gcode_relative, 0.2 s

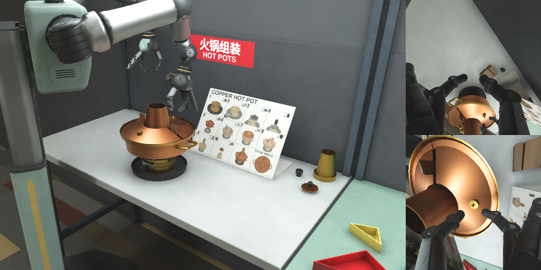R 464 -6 231, -30 -15 -94, 84 42 -34, 32, tips 0 -26 145, 23 103 129, 0 23 147, -23 102 129. L 461 330 324, 1 0 -100, 96 -29 1, 21, tips 0 20 145, 23 -102 129, 0 -19 146, -23 -103 129. Base. Camera -22 -1362 748, 38 83 -40, 91 -41 1

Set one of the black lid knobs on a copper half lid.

T1 G91 G1 X10.8 Y5.3 Z17.1 A3.5 B-6.6 C-0.2 S32.7
T2 G91 G1 X0.0 Y0.0 Z0.0 A0.0 B0.0 C0.0 S21.7
